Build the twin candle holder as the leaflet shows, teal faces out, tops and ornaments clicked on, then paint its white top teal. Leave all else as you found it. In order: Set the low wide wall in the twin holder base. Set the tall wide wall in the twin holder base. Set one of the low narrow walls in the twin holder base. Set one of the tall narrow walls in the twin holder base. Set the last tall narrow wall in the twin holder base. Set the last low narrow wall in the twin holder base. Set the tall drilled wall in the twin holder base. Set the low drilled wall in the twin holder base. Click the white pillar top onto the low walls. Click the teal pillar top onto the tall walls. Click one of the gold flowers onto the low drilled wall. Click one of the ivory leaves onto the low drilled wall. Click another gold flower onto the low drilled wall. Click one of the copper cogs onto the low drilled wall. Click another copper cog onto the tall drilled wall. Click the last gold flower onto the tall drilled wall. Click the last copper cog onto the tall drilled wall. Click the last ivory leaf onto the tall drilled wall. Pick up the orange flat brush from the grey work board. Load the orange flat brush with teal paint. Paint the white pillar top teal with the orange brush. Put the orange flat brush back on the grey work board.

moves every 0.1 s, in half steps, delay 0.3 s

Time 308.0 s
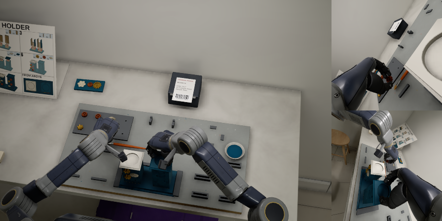C554 R488860459500600500424500564042t515519624i524576625m506575625r490540566l479539559e565835397 L439884495482593532455521413015t515470625i524440625m507440625r491460558l479462554e374869422

L475508442524522518500
Rt500495501 L477510441522522518500e456518425
L479512439522522518500e455510421
Rm501504501 L482512438524522518500e458508414
L487514439524522518500e462502414
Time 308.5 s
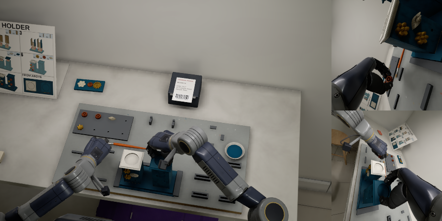C554 R488860459500600500423500564041t515519624i523576625m506575625r490540566l479539559e565835397 L431885480476579557433529432015t515470625i524440625m507440625r491460558l479462554e361877403

L493516438524522520500e466496415
Ri500498500 L501516439524522520500e472492416
L511516439524522518500e482492424
Ri501498500 L520518443524522518500e484488444
L531518449522522518500e485484476
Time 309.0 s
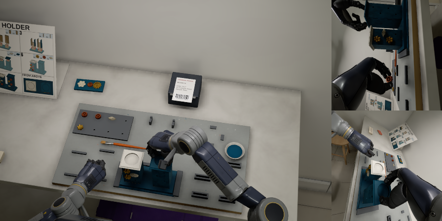C554 R488860459500600500424500564042t515519624i523575625m507576625r490540566l479539559e565835397 L428887464478558578415529455015t515470625i524440625m507440625r491460558l479462554e350879379

Rm500503501 L541516458522522518500e489484504
L549514467524522520500e494488532
Ri500499500 L554514476524524520500e498490555
Rt500494501 L558510483524524518500e506494564
L557508489526522518500e514506552
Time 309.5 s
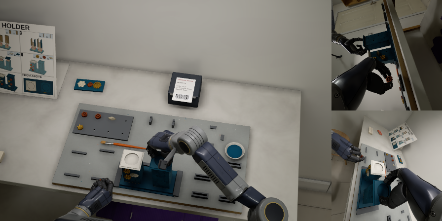C554 R488860459500600500424500565042t515519624i524575625m507576625r490540566l479539559e565835397 L436891450488536593404520480015t515470625i524440625m507440625r491460558l479462554e346876367

Ri500500501m499503501 L558506493526522518500
L558506497524522518500
L555504500522522518500
Ri500501500m500502501 L551502501521520516500
Rm500501501 L537502503516514511500
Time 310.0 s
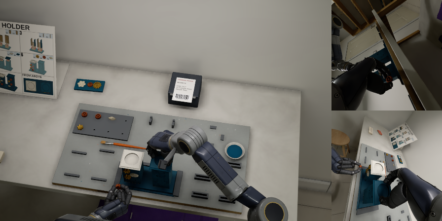C554 R488860460500600500424500564042t515519625i524574626m506576625r490540566l479539559e565835397 L453892447505512599400504504015t515470625i524440625m507440625r491460558l479462554e348876381

L524502508509510506500
Ri500502499 L512500512
Rm501500500 L506500513
L504498509500500500500
Rt500494500
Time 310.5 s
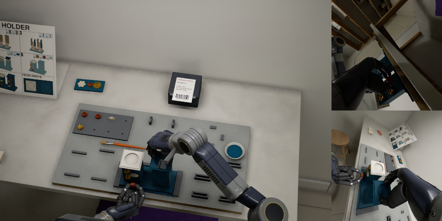C554 R488860460500600500424499564042t515519625i524574626m506577626r490540566l479539559e565835397 L463893449518499598402491517015t515470625i524440625m507440625r491460558l479462554e353878390

Rm500499500
Ri500499500
Rm500499501
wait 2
Rm500499501 L500502500500500502500
Rt499496501m500498501 L500502502500498502500
L503500506
L503500508
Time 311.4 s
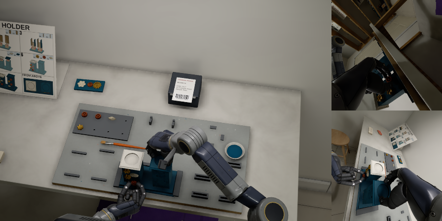C554 R488860460500600501424499564043t515518624i524575625m506576625r490540566l479539559e565835397 L464893451518499598402491518015t515470625i524440625m507440625r491460558l479462554e354879391

L503500506
L503500506
hold
Rm500498500
Rt499497500
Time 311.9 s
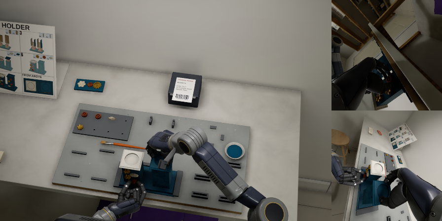C554 R488860460500600501424499564043t515518625i524575625m506576626r490540566l479539559e565835397 L464893452517499599402491517015t515470625i524440625m507440625r491460558l479462554e354879392

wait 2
Lt500496499i500502499m500502499
Rm501497500 L500500500t500501500i500501500m500501500
Lt500501500i500498500m500498500
Lt500502500i500497500m500497500
Rt499498501 Lt500503500i500496500m500496500
L500500500t500505500i500494500m500494500r500500502l500500501
